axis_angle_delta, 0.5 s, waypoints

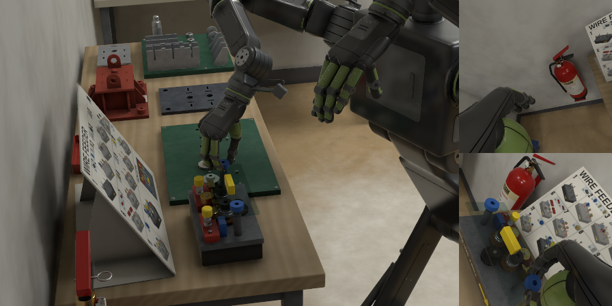R 409 -183 993, 0 -2 -100, 99 16 0, 19, tips 14 30 124, 23 62 125, 6 65 125, -10 43 56, -22 41 51. L 403 210 1279, 0 0 -100, -100 0 0, 96, tips 15 12 123, 21 -106 124, 4 -106 125, -13 -107 122, -28 -104 102. Base. Camera 1109 1028 1766, -45 -76 -47, -85 53 -4

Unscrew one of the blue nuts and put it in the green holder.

right position: -0.1 -0.1 0.0; rotation: 0.01 0.00 1.00 26.4; gripper: 0.4; thumb: 0.1 1.7 -0.5; index: -0.1 -0.7 -0.2; middle: -0.1 -0.8 -0.3; ring: 0.0 0.0 0.0; little: 0.1 0.0 0.0
left position: 0.0 0.0 0.0; rotation: 0.40 -0.86 0.31 0.1
base: 0.0 0.0 0.0
